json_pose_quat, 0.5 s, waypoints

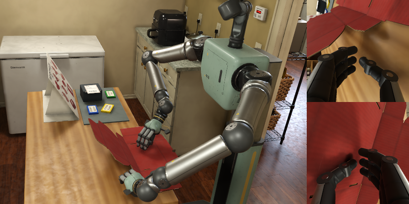R 434 -45 883, 59 42 -69, 58 37 73, 3, tips 0 -11 143, 23 10 147, 0 10 147, -23 10 146. L 585 231 914, 5 -84 -53, -37 48 -79, 4, tips 0 11 145, 23 -10 147, 0 -10 147, -23 -10 147. Base. Camera 893 1242 1821, -32 -84 -45, -95 31 9
{"right": {"position": [0.434, -0.045, 0.883], "rotation": [0.175, 0.432, 0.810, 0.355], "gripper": 0.003, "thumb": [0.000, -0.011, 0.143], "index": [0.023, 0.010, 0.147], "middle": [0.000, 0.010, 0.147], "ring": [-0.023, 0.010, 0.146]}, "left": {"position": [0.585, 0.231, 0.914], "rotation": [0.072, 0.178, -0.857, 0.477], "gripper": 0.004, "thumb": [0.000, 0.011, 0.145], "index": [0.023, -0.010, 0.147], "middle": [0.000, -0.010, 0.147], "ring": [-0.023, -0.010, 0.147]}, "base": [0.000, 0.000, 0.000]}

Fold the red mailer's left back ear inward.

{"right": {"position": [0.433, -0.048, 0.873], "rotation": [0.175, 0.430, 0.814, 0.350], "gripper": 0.026, "thumb": [0.000, -0.034, 0.151], "middle": [0.000, 0.011, 0.146]}, "left": {"position": [0.589, 0.222, 0.895], "rotation": [0.001, 0.002, -0.914, 0.406], "ring": [-0.023, -0.011, 0.147]}}
